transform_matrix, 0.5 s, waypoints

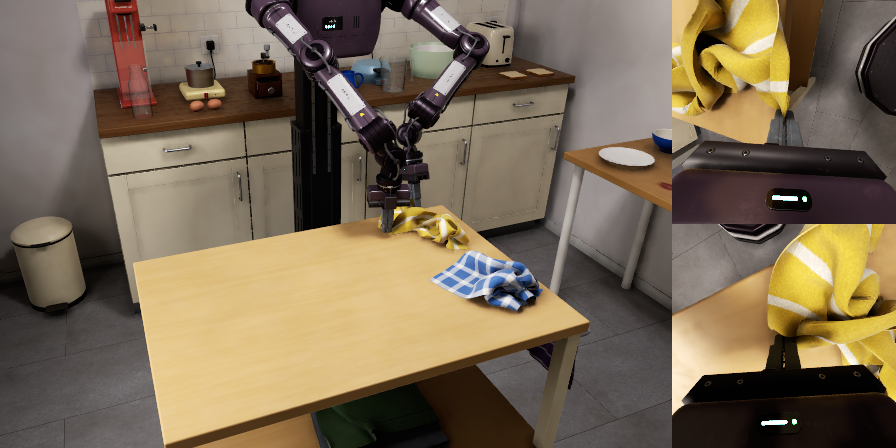R 574 -45 834, 0 0 -100, 31 95 0, 2. L 468 106 830, 34 0 -94, -94 0 -34, 3. Base. Camera 1840 -709 1597, -82 33 -47, 37 93 0
right matrix: -0.952 0.307 0.002 0.574 0.307 0.952 0.000 -0.045 -0.002 0.001 -1.000 0.834; gripper: 0.002
left matrix: 0.002 -0.939 0.344 0.468 -1.000 -0.003 -0.003 0.106 0.004 -0.344 -0.939 0.830; gripper: 0.003
base: 0.000 0.000 0.000

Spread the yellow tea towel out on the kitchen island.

right matrix: -0.910 0.414 0.010 0.570 0.414 0.910 0.002 -0.052 -0.008 0.006 -1.000 0.851; gripper: 0.000
left matrix: -0.005 -0.944 0.329 0.474 -1.000 -0.001 -0.016 0.106 0.016 -0.329 -0.944 0.852; gripper: 0.005
